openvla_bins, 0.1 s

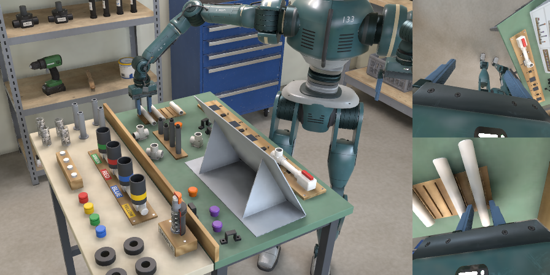R -264 -116 2043, 0 85 53, -88 25 -41, 36. L 581 -118 1453, -1 85 52, -96 -16 24, 110. Base. Camera 997, 1 -85 -52

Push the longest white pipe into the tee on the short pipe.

128 128 128 128 128 128 0 128 128 128 128 128 128 255 128 128 128
